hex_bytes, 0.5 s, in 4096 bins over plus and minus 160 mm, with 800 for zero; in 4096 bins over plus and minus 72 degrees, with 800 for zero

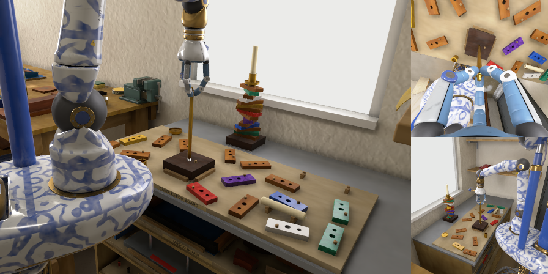R -28 221 962, 1 100 0, 63 0 -77, 6, tips 0 -10 146, 9 4 146, -10 6 147. Base. Camera 499, 2 36 93, 100 -5 0

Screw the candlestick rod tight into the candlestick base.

8048097F97FE7FCDFCF58800800800800800800800800800800800800
